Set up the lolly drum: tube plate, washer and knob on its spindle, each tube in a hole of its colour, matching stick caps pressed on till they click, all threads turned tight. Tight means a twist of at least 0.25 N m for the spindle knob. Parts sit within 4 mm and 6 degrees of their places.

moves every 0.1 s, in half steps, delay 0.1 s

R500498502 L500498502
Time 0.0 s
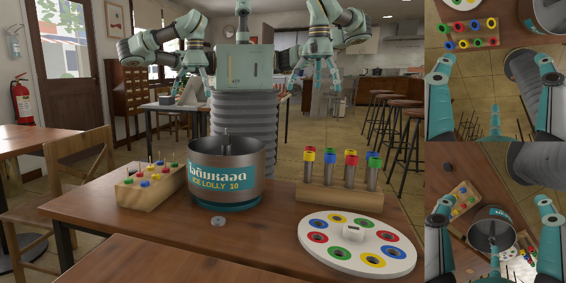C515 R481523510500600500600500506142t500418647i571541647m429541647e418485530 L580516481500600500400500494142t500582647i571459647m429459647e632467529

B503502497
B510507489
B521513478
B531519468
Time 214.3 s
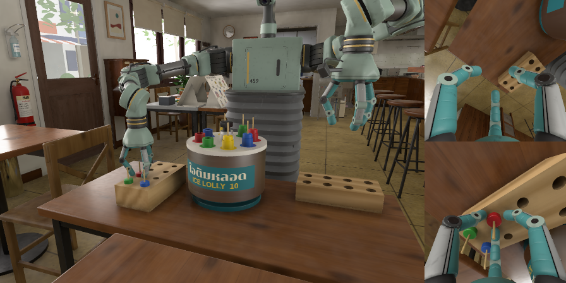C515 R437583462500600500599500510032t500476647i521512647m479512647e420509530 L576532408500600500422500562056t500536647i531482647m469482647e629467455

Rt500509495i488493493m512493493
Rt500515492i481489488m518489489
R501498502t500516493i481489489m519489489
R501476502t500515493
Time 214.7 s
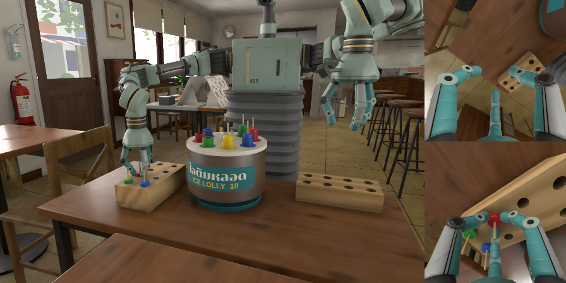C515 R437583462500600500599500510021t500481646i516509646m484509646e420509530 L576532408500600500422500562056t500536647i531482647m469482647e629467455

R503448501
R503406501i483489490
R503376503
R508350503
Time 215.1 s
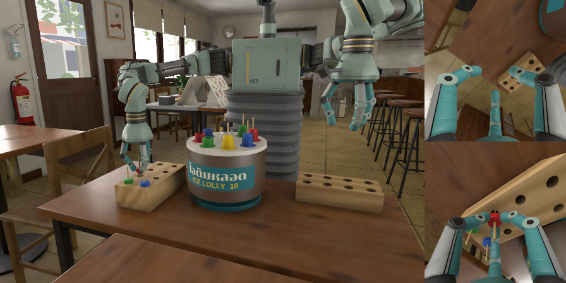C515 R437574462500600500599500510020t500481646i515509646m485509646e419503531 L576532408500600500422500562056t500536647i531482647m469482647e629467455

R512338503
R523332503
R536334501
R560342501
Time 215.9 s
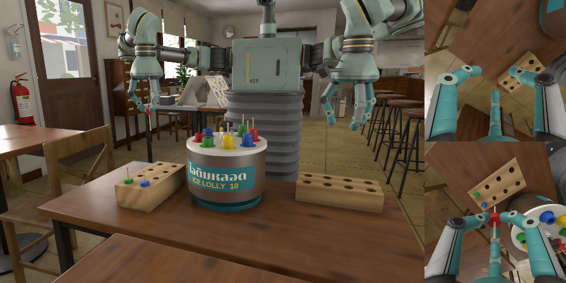C515 R450528462500600500599500510020t500481646i516509646m485509646e421481526 L576532408500600500422500562056t500536647i531482647m469482647e629467455

R662484503
R647502503
R625514504
R583528504
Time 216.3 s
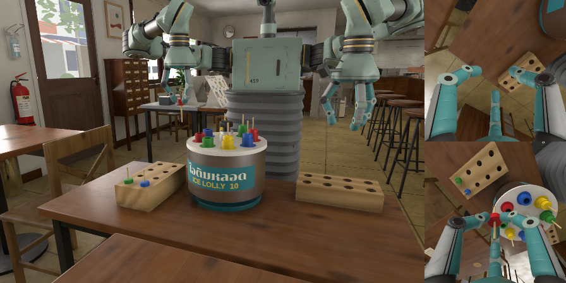C515 R476524462500600500599500510020t500481646i516509646m485509646e430479513 L576532408500600500422500562056t500536647i531482647m469482647e629467455

R546538503
R517530503
hold
Ri483488490m517489490
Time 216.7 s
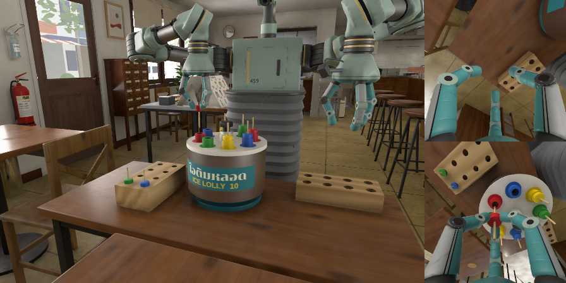C515 R487529463500600500599500510020t500481646i516509646m485509646e434483507 L576532408500600500422500562056t500536647i531482647m469482647e629467455

R499500503
hold
hold
R501498502
hold
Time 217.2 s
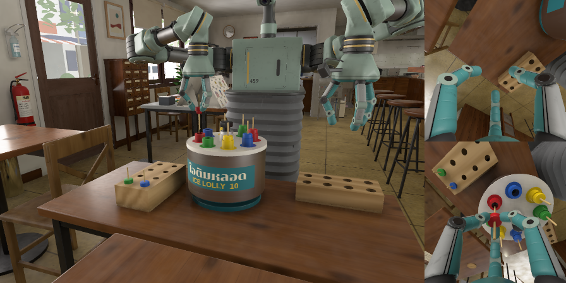C515 R487530463500600500599500510020t500481646i516508646m485509646e434484507 L576532408500600500422500562056t500536647i531482647m469482647e629467455

R501498502
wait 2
R501522502
R501546502
R501570502
R501578502
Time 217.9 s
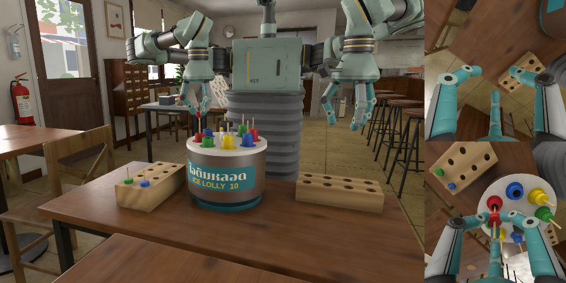C515 R487534462500600500599500510020t500481646i516508646m485509646e434486507 L576532408500600500422500562056t500536647i531482647m469482647e629467455

R501570502m516488490
R501556502
R501540502
R502532504
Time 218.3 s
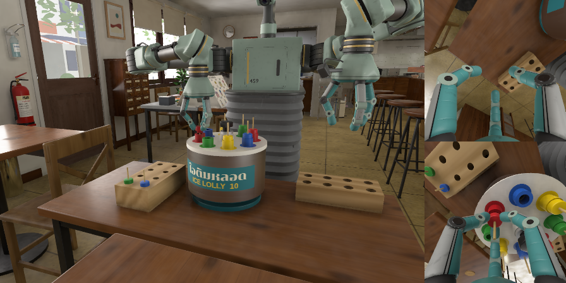C515 R487546462500600500599500510021t500481646i516508646m485509646e433494507 L576532408500600500422500562056t500536647i531482647m469482647e629467455

R501528502
R501526502
R501526502
R499522503i481490490m518490490
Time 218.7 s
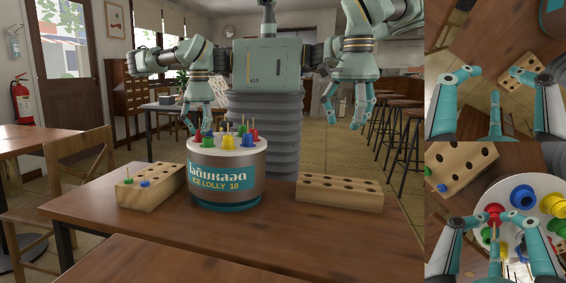C515 R487548462500600499599500510021t500480646i516508645m485508645e433496507 L576531408500600500422500562056t500536647i531482647m469482647e629467455

R499510503
R499498503
R499496503
hold
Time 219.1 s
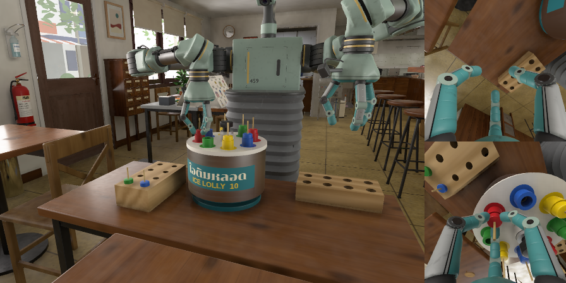C515 R487548462500600500599500510021t500480646i516509646m485509645e433496507 L576532408500600500422500562056t500536647i531482647m469482647e629467455

hold
hold
R501496502t500508497i490494495m509494495
R501494502t500500499i500500501m501500500
R501492502t500499500i501501500m499501500
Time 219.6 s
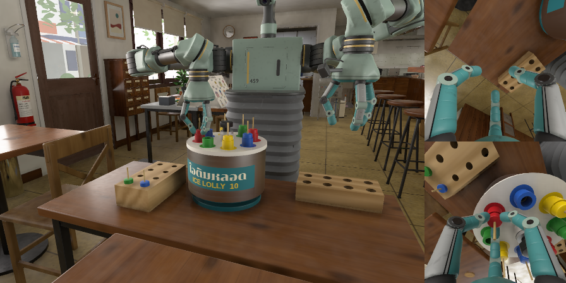C515 R487548462500600500599500510021t500480646i516509646m485509645e433496507 L576532408500600500421500562056t500536647i531482647m469482647e629467455

R501488502t500497500i502501500m498501500
R501468502t500497500i503502499m497502499
R499446503t500492500i508505500m492504500
R488420497t500486500i513508500m487508500
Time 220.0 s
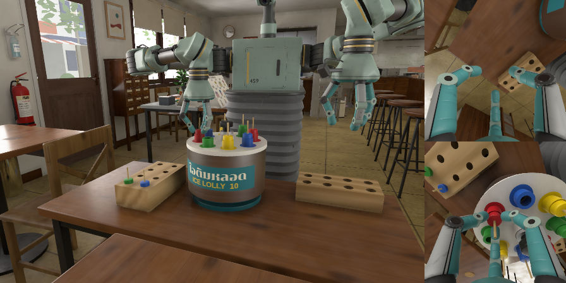C515 R487546462500600500599500510027t500477646i518510646m482510646e433495507 L576532408500600500422500562056t500536647i531482647m469482647e629467455

R468410488t500489500m488507501
R434424471t500493500
R398450454
R370478443i502501500
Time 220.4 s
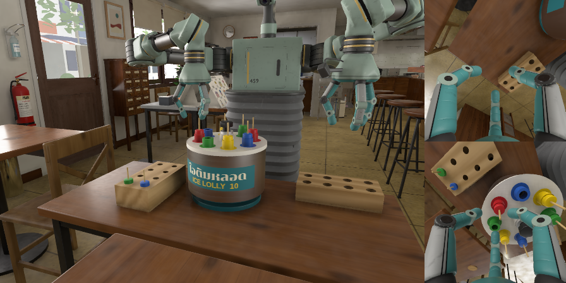C515 R482533460500600500599500510054t500465646i530517646m470517646e432486509 L576532408500600500422500562056t500536647i531482647m469482647e629467455

R356502436
R363536440
R377570446
R405610460
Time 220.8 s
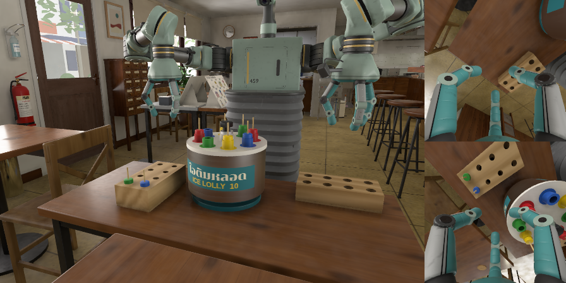C515 R461532450501600500599499510056t500464646i532518646m469518646e429483513 L576532408500600500422500562056t500536647i531482647m469482647e629467455

R429634471
R457646482
R476640491
R490614498
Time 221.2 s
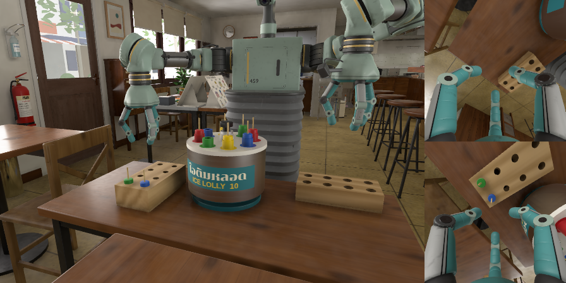C515 R447552444501600501599499510057t500464646i532518646m469518646e429493512 L576532408500600500422500562056t500536647i531482647m469482647e629467455

R498582501
R501546502
hold
hold
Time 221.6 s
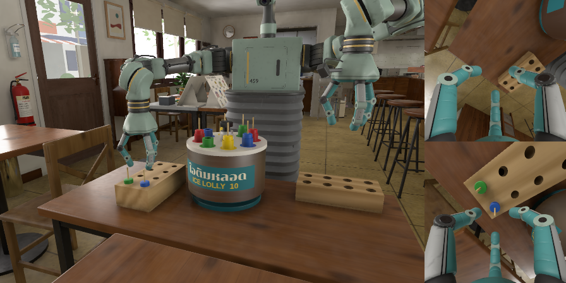C515 R445568443500600500599500510057t500464646i532518646m469518646e430503512 L576532408500600500422500562056t500536647i531482647m469482647e629467455

hold
hold
R502528504t500503500i497498500m503498500
R502556504t500504500i496498500m504498500
R502576504m504498500
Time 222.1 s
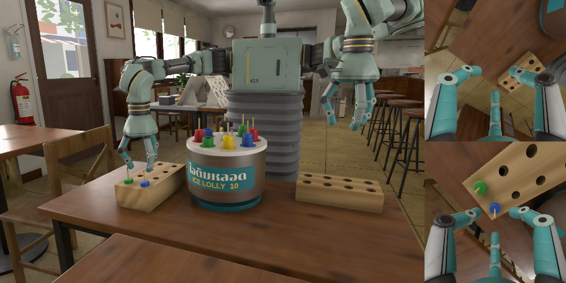C515 R445570443500600500599500510056t500464646i531518646m469518646e430504512 L576532408500600500422500562056t500536647i531482647m469482647e629467455

R501572502t500504500i496498500m504498500
R501550502t500504500i496498500m503498500
Rt500501500i499499500m501499500
Rt500506499i492495498m508495498
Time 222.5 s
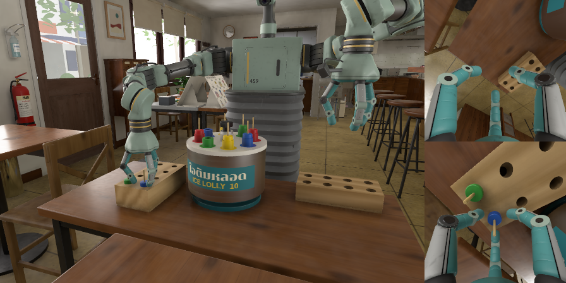C515 R445582443500600500599500510045t500470646i527516646m474515646e432510512 L576532408500600500422500562056t500536647i531482647m469482647e629467455

Rt500501500i498499500m502499500
Rt500508498i490494497m510494497
Rt500499501i502501501m497502501
Rt500506501i496498501m504497501
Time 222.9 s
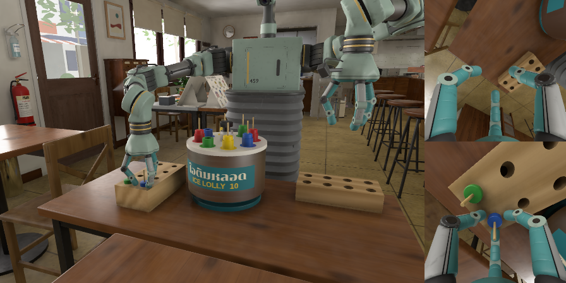C515 R445583443500600500599500510035t500473646i522513645m479512645e432511512 L576531408500600500422500562056t500536647i531482647m469482647e629467455

Rt500508502i493496502m506496502
Rt500510501
Rt500506498i492496497m507496497
Rt500511494i486492492m514492492
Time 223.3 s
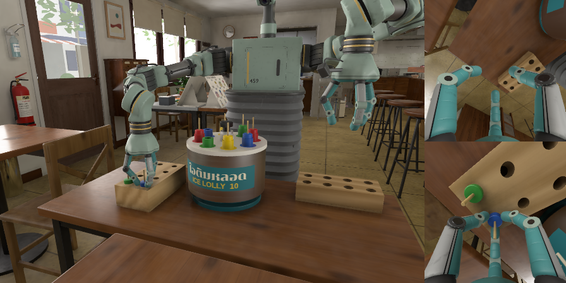C515 R445582443500600500599500510024t500480647i517510647m483510647e432511512 L576531408500600500422500562056t500536647i531482647m469482647e629467455

Rt500515491i480489487m520489487
R502486504i482489488
R502462504i482490489m518490489
R501422502
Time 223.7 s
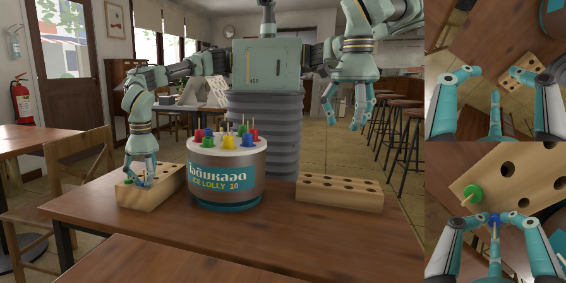C515 R446583443500600500599500510020t500481646i515509646m484509646e432511512 L576532408500600500422500562056t500536647i531482647m469482647e629467455

R501382502i483490490
R504350505
R511330510
R523324516
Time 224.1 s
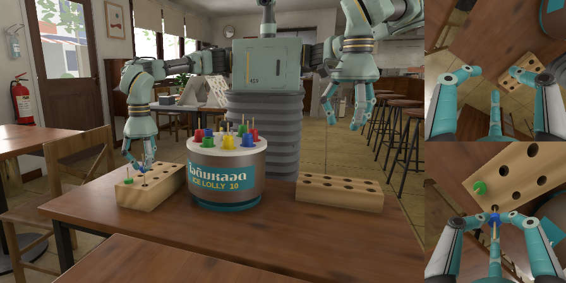C515 R445567443500600500599500510020t500481646i515509646m484509646e430502512 L576532408500600500421500562056t500536647i531482647m469482647e629467455

R534326526
R554338541
R578354559
R601386577
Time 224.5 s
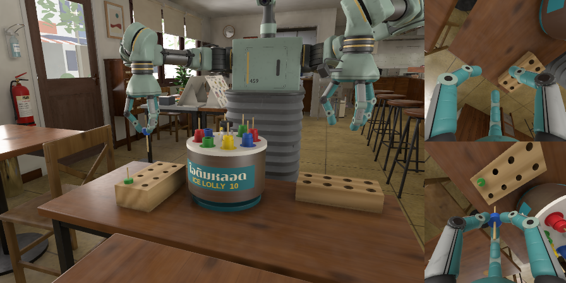C515 R450539446500600499599500510020t500481646i515509646m484509646e428486514 L576532408500600500421500562056t500536647i531482647m469482647e629467455

R621422592
R634458601
R641482607
R637500602
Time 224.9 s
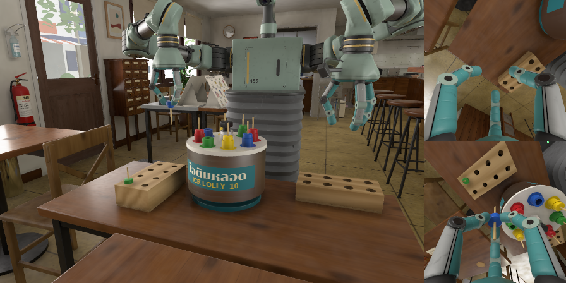C515 R468524460500600499599500510020t500481646i515509646m484509646e428478516 L576532408500600500422500562056t500536647i531482647m469482647e629467455

R624510593
R595522573
R561536547
R531538525
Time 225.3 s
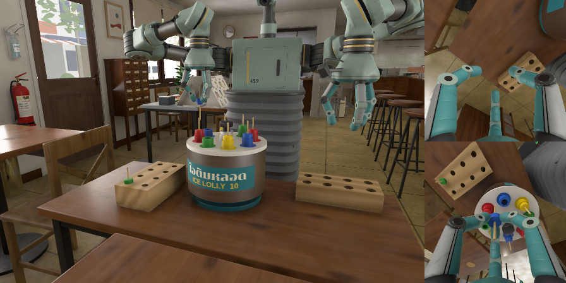C515 R489525475499600499599501510020t500481646i515509646m484509646e431481511 L576532408500600500422500562056t500536647i531482647m469482647e629467455

hold
hold
hold
hold
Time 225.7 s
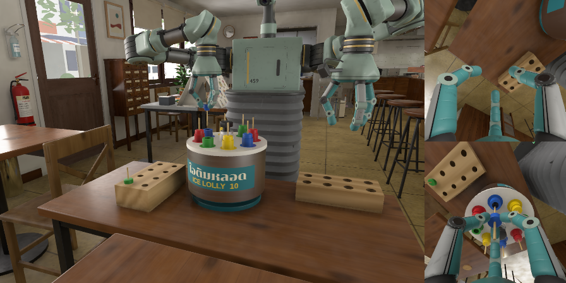C515 R492530478500600500599500510020t500481646i515509646m484509646e432485510 L576532408500600500422500562056t500536647i531482647m469482647e629467455

R503522503
R503546503
R503570503
R503580503
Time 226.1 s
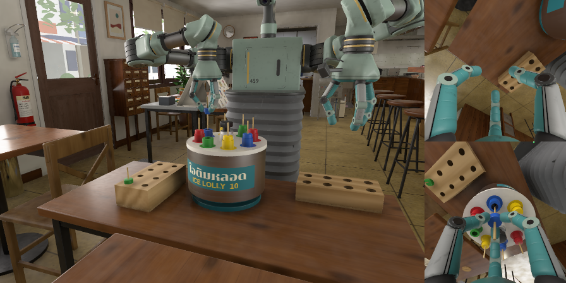C515 R493534478500600500599500510020t500481646i515509646m484509646e431487509 L576532408500600500422500562056t500536647i531482647m469482647e629467455

R501572502
R502556504
R502540504
R501530502
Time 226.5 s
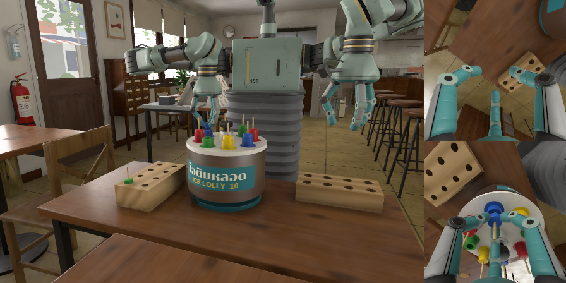C515 R493546478500600500599500510021t500481646i515509646m484509646e431495510 L576532408500600500422500562056t500536647i531482647m469482647e629467455

R501528502
R502526504
R502526504
R500522504
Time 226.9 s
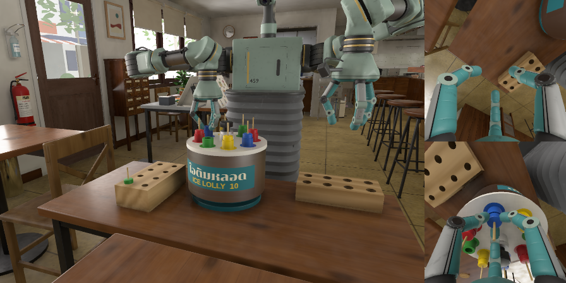C515 R493548478500600499599500510021t500480646i515508645m485508644e431497510 L576531408500600500422500562056t500536647i531482647m469482647e629467455

R500510504
R500498504
R500496504
hold
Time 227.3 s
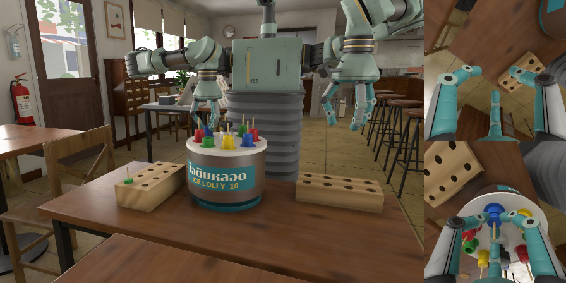C515 R493548478500600500599500510021t500480645i515508645m484508645e431497510 L576532408500600500422500562056t500536647i531482647m469482647e629467455

hold
hold
R502496504t500507497i491495495m510495495
R501494502t500501500i500499500m501500500
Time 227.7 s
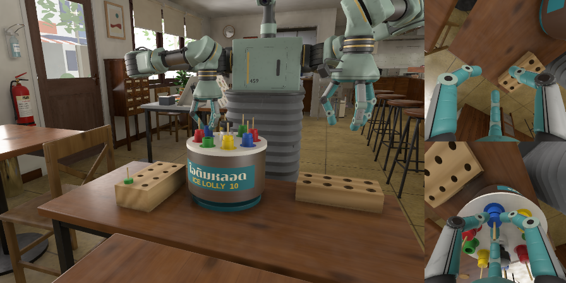C515 R493548478500600500599500510021t500481645i515509645m484508645e431497510 L576532408500600500421500562056t500536647i531482647m469482647e629467455

R501492502t500499500i501501500m499501500
R501488502t500497500i502501500m498501500
R501468502t500496500i503502500m497502500
R498444501t500491500i508505500m493504500
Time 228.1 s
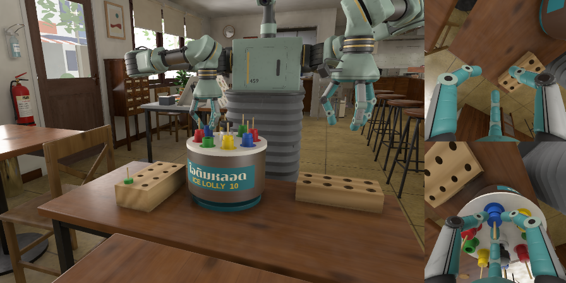C515 R493547478500600500599500510026t500478646i517510646m482510645e431496510 L576532408500600500422500562056t500536647i531482647m469482647e629467455

R481422493t500487501i513508501m488507501
R459412483m489507501
R420426464m492505501
R386448447i504502500
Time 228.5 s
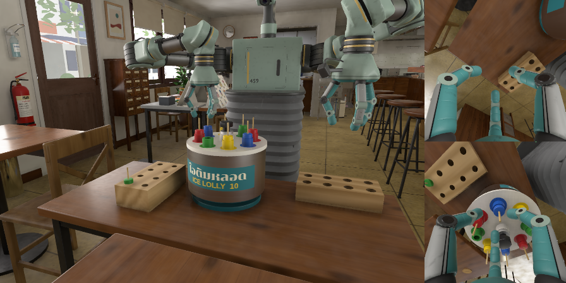C515 R489535476500600500599500510051t500465647i529517646m471516646e430489511 L576532408500600500422500562056t500536647i531482647m469482647e629467455

R358472435t500499500
R346488432t500499500
R342502429
R344516428
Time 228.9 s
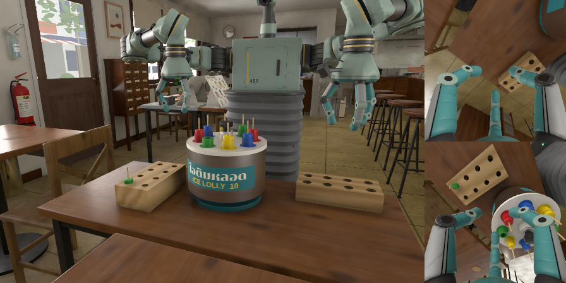C515 R467530465501600501599499510056t500464647i531518646m469518647e425483519 L576532408500600500422500562056t500536647i531482647m469482647e629467455

R350540432
R362568438
R384602448
R408630458
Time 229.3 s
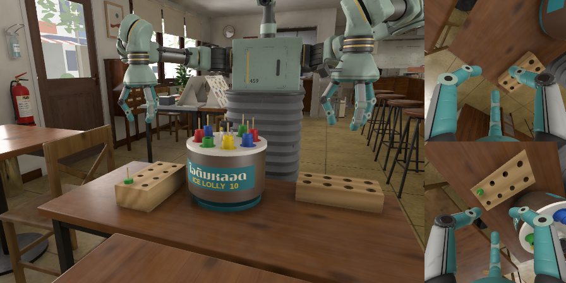C515 R443538454501600501599499510057t500464647i532518646m469518647e423484522 L576532408500600500422500562056t500536647i531482647m469482647e629467455

R439642473
R465642485
R484618494
R496588500
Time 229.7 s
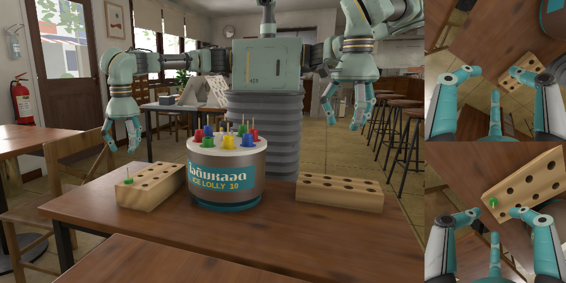C515 R432560449501600501599499510057t500464647i532518646m469518647e424495519 L576532408500600500422500562056t500536647i531482647m469482647e629467455

R500550500
hold
hold
hold
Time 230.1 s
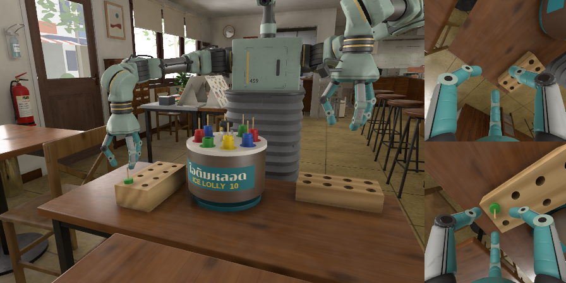C515 R431569448500600500599500510057t500464647i532518646m469518647e425502519 L576532408500600500422500562056t500536647i531482647m469482647e629467455

hold
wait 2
R503526503t500505500i496498500m504498500
R503556503
R503576503t500505500i496498500m504498500
